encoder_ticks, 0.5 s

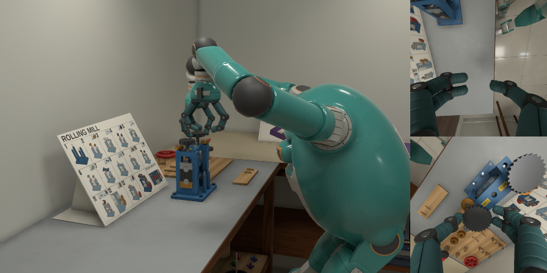R joints 120 56 -64 104 -74 102 -135, 460 -89 1011, 0 -1 -100, 84 54 -1, 50, tips 0 -35 145, 12 33 147, -12 31 146. L joints 125 79 -63 114 -62 107 -133, 410 211 1076, 0 1 -100, -93 36 1, 34, tips 0 26 130, 12 -25 130, -12 -25 130. Torso joints 394. Base. Camera 313 1592 1369, 7 -97 -22, -100 -7 -1
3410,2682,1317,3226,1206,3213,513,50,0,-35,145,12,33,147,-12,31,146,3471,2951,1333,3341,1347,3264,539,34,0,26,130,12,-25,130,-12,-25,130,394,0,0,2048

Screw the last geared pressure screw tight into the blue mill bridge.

3401,2675,1336,3222,1200,3229,174,28,0,-10,138,12,13,142,-12,12,141,3473,2952,1335,3339,1348,3267,538,34,0,26,130,12,-25,130,-12,-25,130,393,0,0,2048
